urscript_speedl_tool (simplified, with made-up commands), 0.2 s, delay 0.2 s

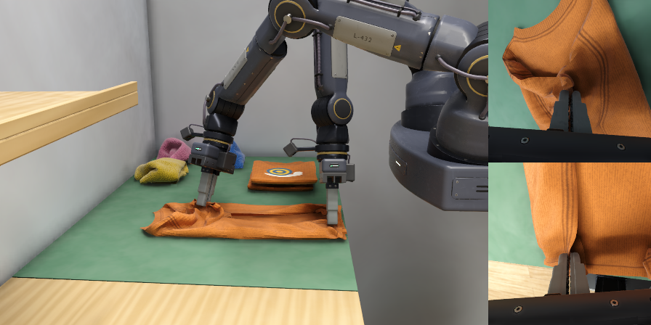R 174 381 1000, -2 95 -30, 8 30 95, 2. L -96 365 1082, -23 92 -32, 54 40 74, 3. Base. Camera 1192, 0 25 97, 100 2 0

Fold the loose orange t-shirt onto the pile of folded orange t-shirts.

right: speedl(in_tool([0.001, 0.002, 0.001, 0.01, 0.00, 0.00]), a=5)
right: rq_move(255)
left: speedl(in_tool([0.005, 0.001, 0.002, -0.01, -0.01, 0.01]), a=5)
left: rq_move(255)
set_base([0.000, 0.000, 0.00])
